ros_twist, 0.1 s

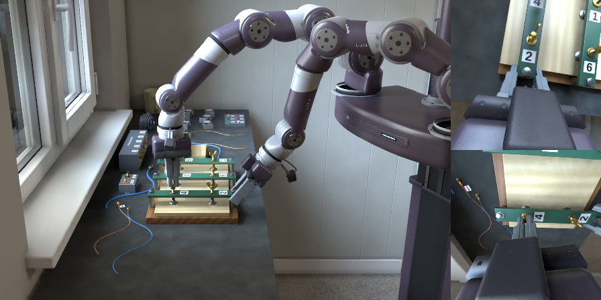R 574 -258 98, 0 1 -100, -99 16 0, 5. L 420 -194 55, 57 -24 -79, -38 -92 0, 34. Base. Camera 981 1051 687, -37 -86 -34, -92 39 0

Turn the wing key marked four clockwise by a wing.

right_twist: {linear: {x: 0.000, y: 0.000, z: 0.000}, angular: {x: 0.00, y: 0.00, z: 0.00}}
right_gripper: {position: 0.006}
left_twist: {linear: {x: 0.000, y: 0.000, z: 0.000}, angular: {x: 0.00, y: 0.00, z: 0.00}}
left_gripper: {position: 0.000}
cmd_vel: {linear: {x: 0.000, y: 0.000}, angular: {z: 0.00}}
